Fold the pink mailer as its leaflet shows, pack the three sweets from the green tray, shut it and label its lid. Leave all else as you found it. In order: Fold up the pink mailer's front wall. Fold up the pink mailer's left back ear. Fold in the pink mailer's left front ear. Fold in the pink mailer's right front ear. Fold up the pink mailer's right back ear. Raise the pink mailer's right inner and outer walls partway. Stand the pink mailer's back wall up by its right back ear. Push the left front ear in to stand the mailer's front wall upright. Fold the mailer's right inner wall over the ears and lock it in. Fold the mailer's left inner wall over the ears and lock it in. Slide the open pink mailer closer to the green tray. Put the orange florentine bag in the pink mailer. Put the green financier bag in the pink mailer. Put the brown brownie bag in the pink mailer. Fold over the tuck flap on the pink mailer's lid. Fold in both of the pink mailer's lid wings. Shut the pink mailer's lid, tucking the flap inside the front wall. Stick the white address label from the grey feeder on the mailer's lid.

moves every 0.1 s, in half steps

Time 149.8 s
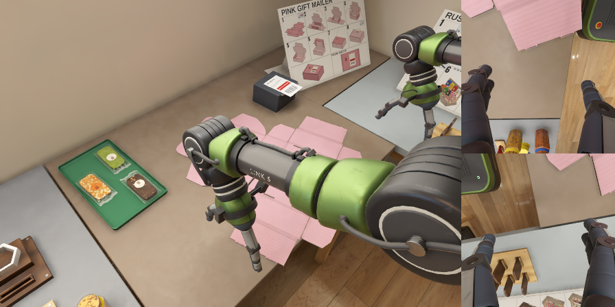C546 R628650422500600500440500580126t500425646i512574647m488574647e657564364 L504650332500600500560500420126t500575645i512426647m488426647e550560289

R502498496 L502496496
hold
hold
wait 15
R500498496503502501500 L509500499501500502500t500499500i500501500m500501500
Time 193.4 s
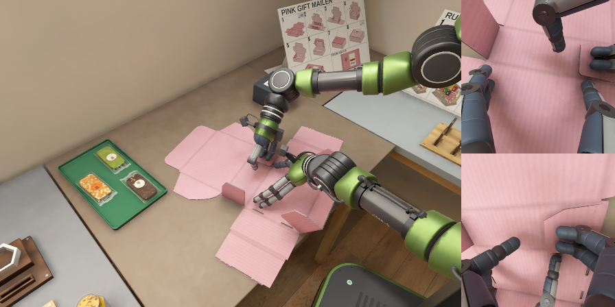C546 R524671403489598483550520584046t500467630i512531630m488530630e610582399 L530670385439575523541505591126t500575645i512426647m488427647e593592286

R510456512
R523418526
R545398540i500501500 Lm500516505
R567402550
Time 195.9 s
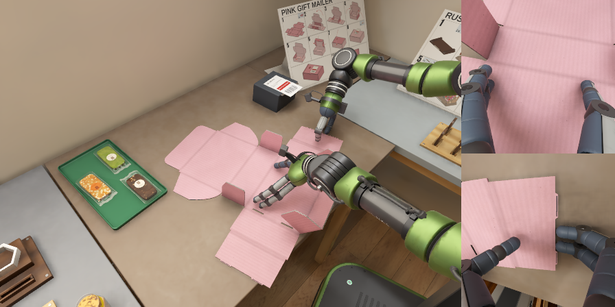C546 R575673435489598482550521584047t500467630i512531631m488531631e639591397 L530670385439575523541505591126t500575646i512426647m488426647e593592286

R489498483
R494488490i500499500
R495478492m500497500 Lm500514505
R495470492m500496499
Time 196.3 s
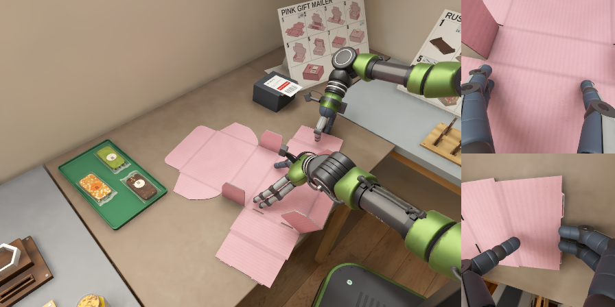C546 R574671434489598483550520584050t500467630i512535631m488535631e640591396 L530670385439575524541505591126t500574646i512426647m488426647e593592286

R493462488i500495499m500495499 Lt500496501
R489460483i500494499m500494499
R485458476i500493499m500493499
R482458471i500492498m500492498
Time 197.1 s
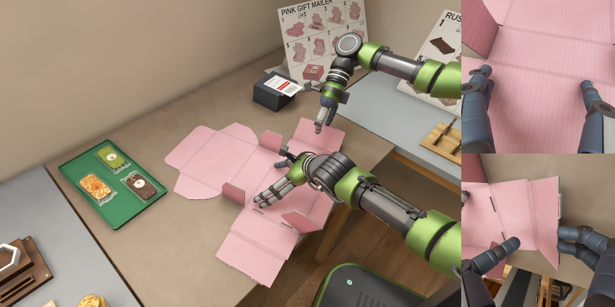C546 R570658428490598484551519584046t500467630i512531629m488531629e643592391 L530670385439575523541505591126t500574646i512426647m488426647e593592286

R498488497 Lt500498501m500515504
R519498533i500495501m500495501
R534524557i500498501
R534550561i500503502m500503502 Lm500513504
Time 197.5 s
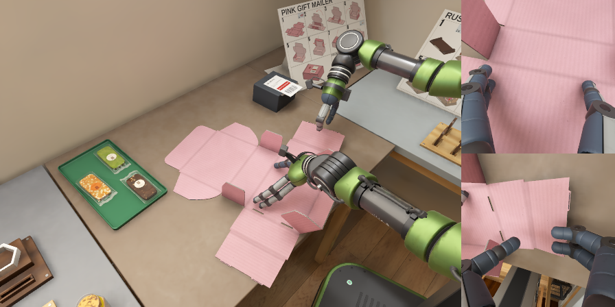C546 R572658430489598483550520584040t500467630i512525629m488525629e643592391 L530670385438575523540506591126t500576645i512426647m488428647e593592286

R526574545i500506501m500506501 Lt500496502m500512504
R514584526
R504570510 Lt500496502m500512504
R498550501 Lt500496502
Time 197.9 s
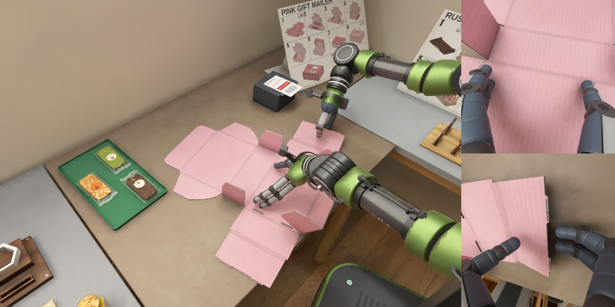C546 R576671436489598482550521584046t500467630i512531630m488530630e640591397 L530670385439575523541505591126t500575646i512426647m488427647e593592286

R496526498 Lm500512504
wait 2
Lm500512504
Lm500511504
hold
R496500493
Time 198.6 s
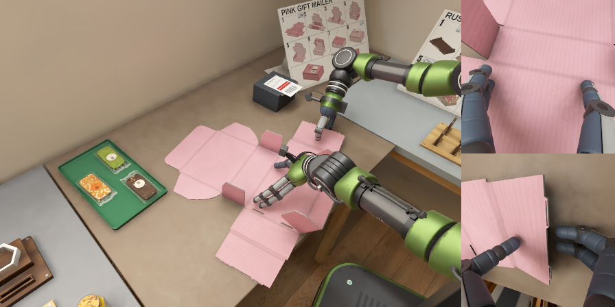C546 R575673436489598482550521584046t500467630i512531630m488531630e639591397 L530670385439575523541505591126t500575646i512426647m488427647e593592286

R488502481
R481502470 Lt500497501
R476500463
R478488465
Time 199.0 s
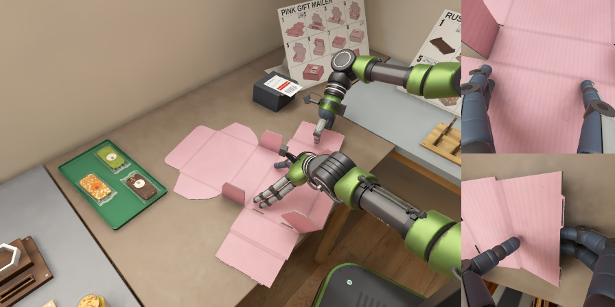C546 R573673432489598482550521584046t500467630i512531630m488531630e640591396 L530670385439575523541505591126t500575646i512426647m488427647e593592286

R482470471 Lt500497501
R484448475501500502500 Lm500511503
R483426473503500505500
R479414463505500508500 Lt500497501m500510503
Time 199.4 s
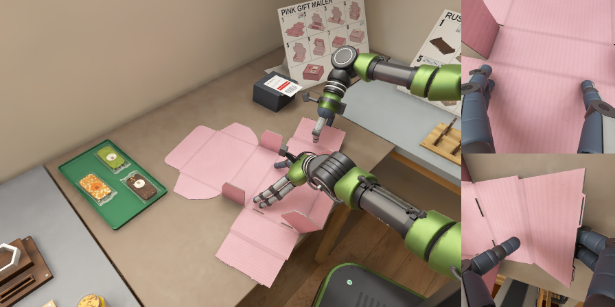C546 R571666428489598483550520584047t500467630i512531630m488531630e642592392 L530670385439575523541505591126t500575646i512426647m488426647e593592286

R476408451507500512500
R471410440508500516500
R467416429510500520500
R463428419510500520500
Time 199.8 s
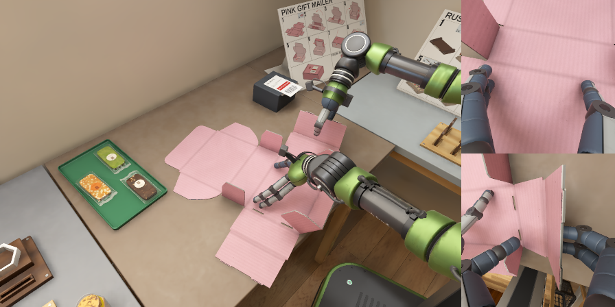C546 R566652419481597488549520585047t500467630i512532631m488531630e649592384 L530670385439575523541505591126t500575645i512426647m488426647e593592286

R458440411510500520500i500499500
R454456406508500516500m500499501
R451472403507500515500
R459486420505500511500
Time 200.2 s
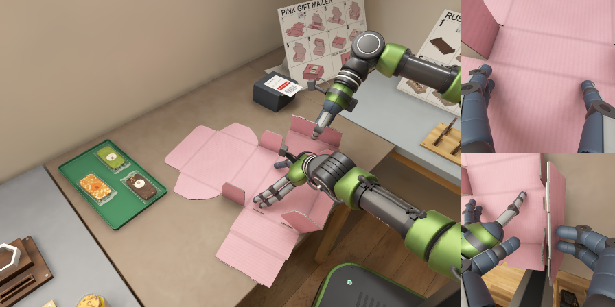C546 R560644406473596493547520586047t500467630i512531631m488532631e657592379 L530670385439575523541505591126t500575645i512426647m488426647e593592286

R472496449m500498500
Rm500498499
Lm500509504
hold
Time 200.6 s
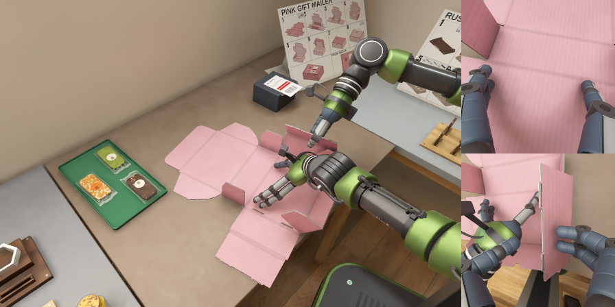C546 R556642398469595495546520586047t500467630i512531631m488531631e659592379 L530670385439575523541505591126t500575645i512426647m488426647e593592286

hold
Lm500509503
hold
hold
R496502500
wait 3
R489488524500500496500t500504500i500496500
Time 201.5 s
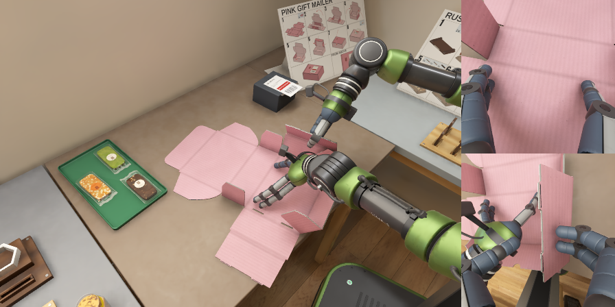C546 R556642398469595494546520586046t500467630i512531631m488531630e659592379 L530670385439575523541505591126t500575645i512426647m488427647e593592286

R479478549496500490500t500511500i500489500 Lt500497502m500508502
R458486579495500484500t500504498i500498499m500497499
R440504592496500479500
R423522596503502475500t500502498i500498499m500493499
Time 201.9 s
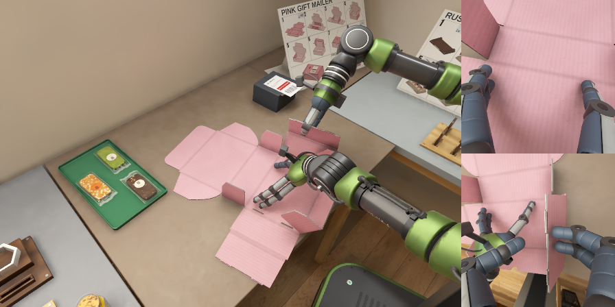C546 R551641407475597492547519586037t500473628i512527630m488529630e648592385 L530670385439575523541505591126t500575646i512426647m488427646e593592286

R416530591508502471500
R421538569515504467500t500503500m500495500
R432544546521502466500 Lm500508503
R448550519528502466500t500502500i500498500m500498500 Lt500498501
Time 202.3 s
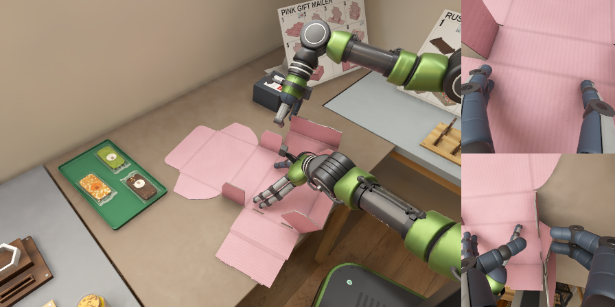C546 R540645419490599497550508586031t500476628i512523630m488524630e628589395 L530670385439576524541505591126t500575646i512426647m488426646e593592286

R462550503529502467500t500503500i500498500m500497500
R476538496521502477500t500503500i500497500m500497500
Rt500501502i500498501m500498501
R496508498505500497500t500503500i500497500m500497500 L501522494t500498500
